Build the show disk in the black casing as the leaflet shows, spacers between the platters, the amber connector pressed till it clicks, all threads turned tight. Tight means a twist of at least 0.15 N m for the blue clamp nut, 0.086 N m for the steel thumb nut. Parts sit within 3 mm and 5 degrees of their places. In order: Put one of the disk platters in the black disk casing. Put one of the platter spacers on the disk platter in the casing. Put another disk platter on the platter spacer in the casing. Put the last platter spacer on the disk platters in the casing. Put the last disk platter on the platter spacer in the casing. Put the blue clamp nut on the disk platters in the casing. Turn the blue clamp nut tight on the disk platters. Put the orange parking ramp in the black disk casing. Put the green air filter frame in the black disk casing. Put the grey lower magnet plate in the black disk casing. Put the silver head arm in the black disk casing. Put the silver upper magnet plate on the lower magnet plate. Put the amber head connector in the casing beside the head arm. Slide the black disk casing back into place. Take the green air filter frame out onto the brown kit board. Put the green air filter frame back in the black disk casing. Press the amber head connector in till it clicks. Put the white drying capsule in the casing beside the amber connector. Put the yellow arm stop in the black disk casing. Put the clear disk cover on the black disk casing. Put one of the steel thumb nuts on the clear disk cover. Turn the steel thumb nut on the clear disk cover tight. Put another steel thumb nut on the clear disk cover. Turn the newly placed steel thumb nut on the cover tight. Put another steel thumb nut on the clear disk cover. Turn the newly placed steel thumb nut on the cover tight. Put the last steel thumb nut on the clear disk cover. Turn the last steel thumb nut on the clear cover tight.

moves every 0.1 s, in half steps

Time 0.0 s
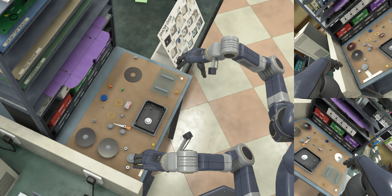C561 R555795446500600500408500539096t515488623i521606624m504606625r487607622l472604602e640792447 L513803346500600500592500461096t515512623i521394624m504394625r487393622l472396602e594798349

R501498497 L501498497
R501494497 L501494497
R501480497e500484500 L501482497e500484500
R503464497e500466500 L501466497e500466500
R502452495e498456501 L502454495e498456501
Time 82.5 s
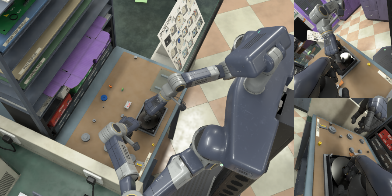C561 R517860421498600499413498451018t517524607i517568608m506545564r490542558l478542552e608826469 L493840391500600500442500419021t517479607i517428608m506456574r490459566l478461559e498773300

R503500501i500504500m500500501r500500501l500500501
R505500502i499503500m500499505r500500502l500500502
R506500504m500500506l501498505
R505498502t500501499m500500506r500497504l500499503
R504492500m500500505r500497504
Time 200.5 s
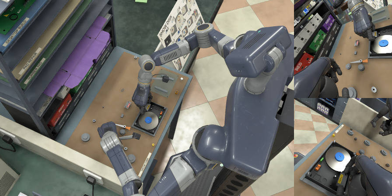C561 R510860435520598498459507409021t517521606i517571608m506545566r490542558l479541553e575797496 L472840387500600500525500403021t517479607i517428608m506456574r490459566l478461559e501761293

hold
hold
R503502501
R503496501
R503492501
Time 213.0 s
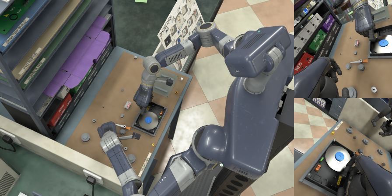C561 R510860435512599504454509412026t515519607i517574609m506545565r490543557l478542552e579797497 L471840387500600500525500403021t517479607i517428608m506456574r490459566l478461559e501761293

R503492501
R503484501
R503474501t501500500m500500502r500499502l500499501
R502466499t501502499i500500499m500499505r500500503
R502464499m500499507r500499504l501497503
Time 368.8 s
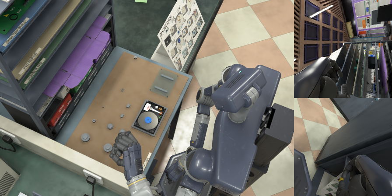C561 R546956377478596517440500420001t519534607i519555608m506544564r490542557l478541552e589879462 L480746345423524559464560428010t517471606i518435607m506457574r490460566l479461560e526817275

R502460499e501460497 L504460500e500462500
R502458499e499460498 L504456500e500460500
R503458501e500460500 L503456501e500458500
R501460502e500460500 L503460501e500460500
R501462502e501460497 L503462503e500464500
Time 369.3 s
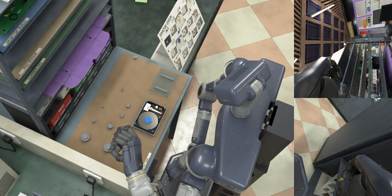C561 R546945377478596517440500420001t519534607i519555608m506544564r490542557l478541552e589868462 L480735345423524559464560428010t517471606i518435607m506457574r490460566l479461560e526806275

R503460501e501460497 L505458502e500460500
R502456499e499460498 L504454500e500458500
R502458499e499460498 L504458500e500460500
R501460502e499460498 L503460503e500462500
R501460502e500460500 L503458503e500460500
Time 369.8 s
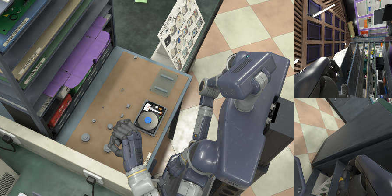C561 R546934376478596517440500420001t519534607i519555608m506544564r490542557l478541552e589857462 L480724345423524559464560428010t517471606i518435607m506457574r490460566l479461560e526795275

R503458501e500460500 L503458501e498460501
R503460501e501460497 L504460500e500462500
R501458502e501460497 L504458500e500460500
R502458499e499460498 L503456503e500458500
R503460501e499460498 L503458503e500460500
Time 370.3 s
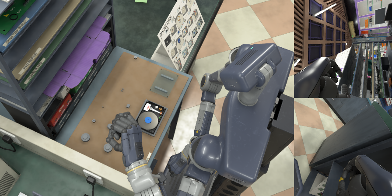C561 R546921376478596517440500420001t519534607i519555608m506544564r490542557l478541552e589846462 L480711345423524559464560428010t517471606i518435607m506457574r490460566l479461560e526784275

R501458502e500460500 L503458503e500460500
R501458502e500460500 L504458500e500460500
R503460501e501460497 L504460500e500462500
R503462501e503460497 L504462500e500464500
R502466499e502462495 L505464502e502466499
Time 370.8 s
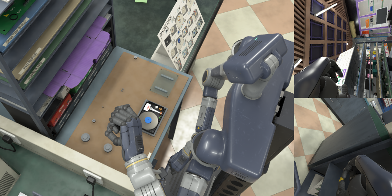C561 R546910377478596517440500420001t519534607i519555608m506544564r490542557l478541552e589834462 L480700345423524559464560428010t517471606i518435607m506457574r490460566l479461560e526773275

R502472499e502464495 L503470503e503472501
R503478501e503474497 L503478501e500478500
R503484501e502484499 L503484501e500486500
R503490501e500494500 L505490502
Re497498499 L505494502
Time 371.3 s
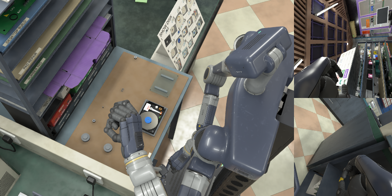C561 R546905377478596517440500420001t519534607i519555608m506544564r490542557l478541552e589828461 L480695345423524559464560428010t517471606i518435607m506457574r490460566l479461560e526768275

hold
hold
hold
hold
Re477494502
Re458488504
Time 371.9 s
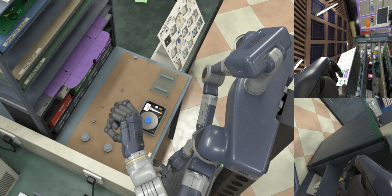C561 R546905377478596517440500420001t519534607i519555608m506544564r490542557l478541552e587828461 L480695345423524559464560428010t517471606i518435607m506457574r490460566l479461560e526768275

Re453486502
Re452486500
Re450484497
Re463488495
hold
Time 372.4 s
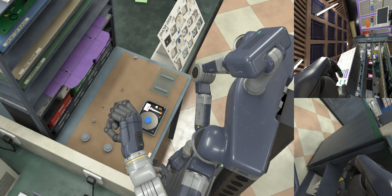C561 R546905377478596517440500420001t519534607i519555608m506544564r490542557l478541552e575824461 L480695345423524559464560428010t517471606i518435607m506457574r490460566l479461560e526768275

hold
hold
R501476502493510494500
R497450503484522485500
R494436505480528481500
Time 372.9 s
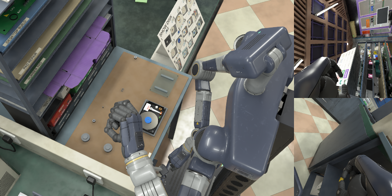C561 R546898377487598511431499427001t519534607i519555608m506544564r490542557l478541552e575823464 L480695345423524559464560428010t517471606i518435607m506457574r490460566l479461560e526767275

R493428503480530481500t499505498i500496498
R495426503481530482500
R496426502480528485500
R496424502481528487500
R496424502482528491500e511496515
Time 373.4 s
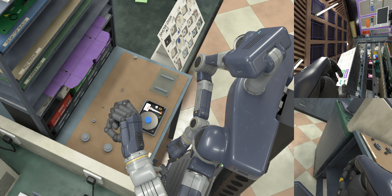C561 R544878376502600493414498449001t517534607i519555608m506544564r490542557l478541552e578821471 L480695345423524559464560428010t517471606i518435607m506457574r490460566l479461560e526768275

R496426502483526492500e512500508
R495428503485526491500
R489430505485528491500
R477432508486528493500
R461446511489528496500
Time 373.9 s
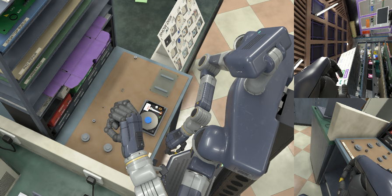C561 R540858377505597478404499474001t517534607i519555608m506544564r490542557l478541552e583822472 L480695345423524559464560428010t517471606i518435607m506457574r490460566l479461560e526768275

R446462516492530497500
R438478518495528498500t501505497
R434490519500524500500
R432494520501522502500e491510471
R432494520501522502500e478502477
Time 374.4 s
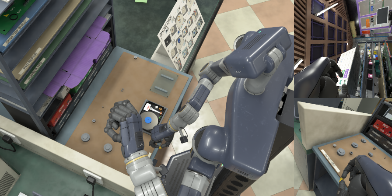C561 R521854382501597475400500498001t518534607i519555608m506544564r490542557l478541552e585826463 L480695345423524559464560428010t517471606i518435607m506457574r490460566l479461560e526768275

R430494521499524503500e469496481
R430496521499524503500e461492487
R432496520500522500500e456488490
R436498519500522500500e456486491
R448510515499518503500e469488495
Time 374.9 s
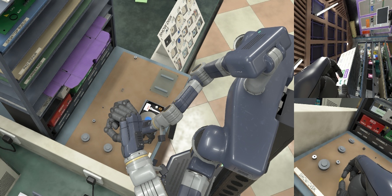C561 R503853387496597475402501517001t518534607i519555609m506544564r490542557l478541552e574824460 L480695345423524559464560428010t517471606i518435607m506457574r490460566l479461560e526767275

R464524512499512503500e485496496
R482530508501506502500e500502496
R497532503e509504496
R504520500
R504506500
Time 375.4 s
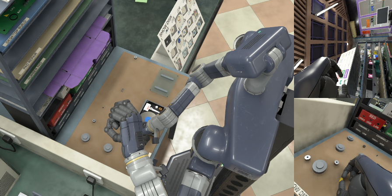C561 R498861388494597475403500523001t518534607i519555609m506544564r490542557l478541552e573824459 L480695345423524559464560428010t517471606i518435607m506457574r490460566l479461560e526767275

hold
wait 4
R503496501
hold
hold
hold
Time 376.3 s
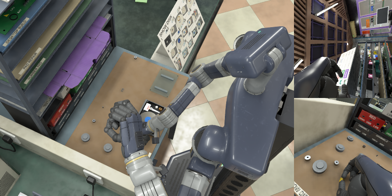C561 R498860388494597475403499523001t518534607i519555609m506544564r490542557l478541552e573824459 L480695345423524559464560428010t517471606i518435607m506457574r490460566l479461560e526767275

R503504503
R503508503
R503508501
R503508501
R503508501
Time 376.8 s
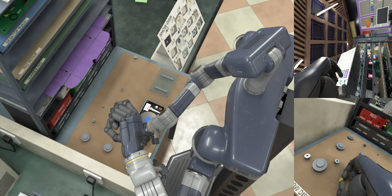C561 R498863388494597475403499523001t518534607i519555609m506544564r490542557l478541552e574824458 L480695345423524559464560428010t517471606i518435607m506457574r490460566l479461560e526767275

R503506501
R503504501
hold
hold
Rt501504498i501497498
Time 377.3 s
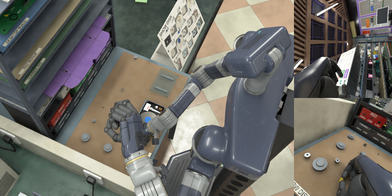C561 R498863388494597475403499523001t518534607i518556609m506544564r490542557l478541552e574824458 L480695345423524559464560428010t517471606i518435607m506457574r490460566l479461560e526767275

Rt500501499i500499499
Rt500499500i500501500
Rt500497500i500502500
Rt500496501i500504500
Rt500496501i499507500m500499503r500500502l500500502
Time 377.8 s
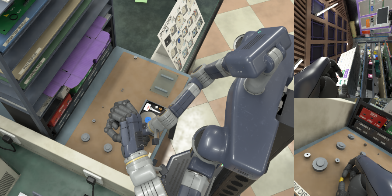C561 R498864388494597475403499523006t518531607i519559608m506544564r490542557l478541552e574824458 L480695345423524559464560428010t517471606i518435607m506457574r490460566l479461560e526767275

Rt500499500m500500506r500499504l501499504
Ri499503499m500500506l500499503
Rm500500506l501498503
R504498500m500500502r500500502l501499503
Rm500500502l501499503
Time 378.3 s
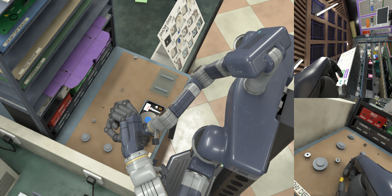C561 R498863388494597475403499523008t518530607i518563608m506544572r490541561l479539557e575825458 L480695345423524559464560428010t517471606i518435607m506457574r490460566l479461560e526767275

Rm500500502r500500502
R503498501r500500502l500500502
R503492501r500500502
R503486501r500500502
R503478501
R503472501r500499501
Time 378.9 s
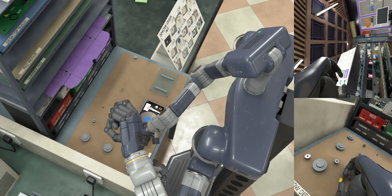C561 R498861388494597475403499523008t518530607i518563608m506543574r490541565l479539560e574824458 L480695345423524559464560428010t517471606i518435607m506457574r490460566l479461560e526767275

R503470501r500499501
R503474501
R503482501
hold
hold
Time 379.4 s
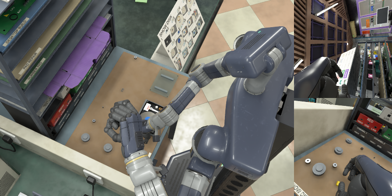C561 R498855388494597475403499523008t518530607i518563608m506543574r490540566l479539560e572823458 L480695345423524559464560428010t517471606i518435607m506457574r490460566l479461560e526767275

hold
R502500499510488507500t500498500i500502500e491494509
R503498497519476513500
R503496497527466516500
R503496497531460519500
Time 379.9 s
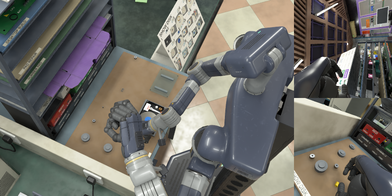C561 R498855388488599489401488502011t518529607i518565608m506544574r490540566l479539560e570822461 L480695345423524559464560428010t517471606i518435607m506457574r490460566l479461560e526767275

R503498497534458522500e482480524
R504500498534458522500
R504500498533460520500
R504498498532460521500e476476524
R503498497532458521500
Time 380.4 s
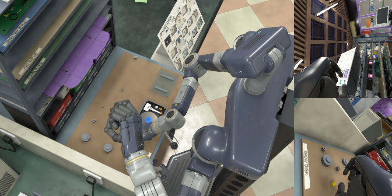C561 R498855388467594512413475458011t518529607i518565608m506544574r490540566l479539560e565816467 L480695345423524559464560428010t517471606i518435607m506457574r490460566l479461560e526768275

R504500498534458522500
R504500498534458522500
R504500500533458520500
R504500500533458520500e470458521
R504502500533458520500
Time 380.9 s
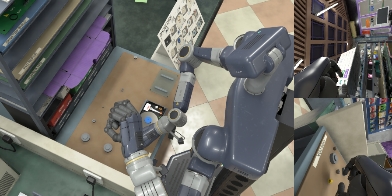C561 R497855388442579522443481420011t518529607i518565608m506544574r490540566l479539560e558807473 L480695345423524559464560428010t517471606i518435607m506457574r490460566l479461560e526767275

R504502500533460520500
R503502503532460521500e469454514
R503504503529462520500
R503510503526468514500
R503520501517480508500
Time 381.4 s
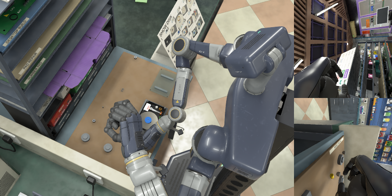C561 R497856388424562519474498404011t518529607i518565608m506544574r490540566l479539560e551796476 L480695345423524559464560428010t517471606i518435607m506457574r490460566l479461560e526768275

R502526499506492504500
R504518500
hold
hold
hold
R501508502
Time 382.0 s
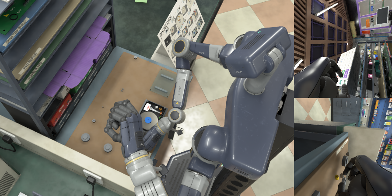C561 R497859388422560518477500403011t518529607i518565608m506544574r490540566l479539560e551797476 L480695345423524559464560428010t517471606i518435607m506457574r490460566l479461560e526767275

R501516502
R501514502
R503510501
R503508501
R503508501
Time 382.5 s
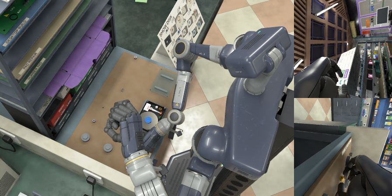C561 R496863388422560518477500403011t518529607i518565608m506544574r490540566l479539560e553800475 L480695345423524559464560428010t517471606i518435607m506457574r490460566l479461560e526767275

hold
hold
Rt500504500i500496500
Rt500505500i500495500
Rt501505500
